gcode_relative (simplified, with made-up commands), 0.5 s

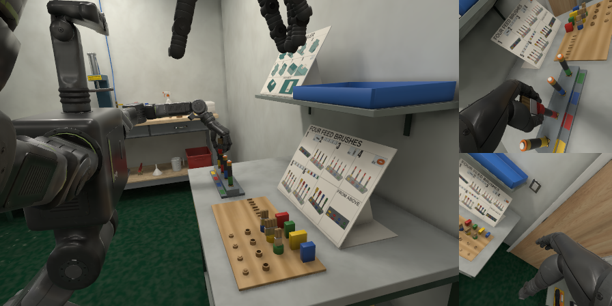R 324 -422 498, 1 0 -100, 100 -1 1, 96, tips 15 -12 123, 21 106 124, 4 106 125, -13 107 122, -28 104 102. L 441 422 150, 0 1 -100, -78 62 0, 20, tips 15 -29 124, 25 -64 126, 6 -65 125, -10 -43 56, -22 -42 51. Base. Camera 255 -701 462, 19 94 -28, 97 -22 -7

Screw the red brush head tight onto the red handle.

T1 G91 G1 X0.4 Y0.1 Z-0.1
T2 G91 G1 X0.7 Y0.5 Z-0.6 A0.2 B0.1 C-55.8 S5.8
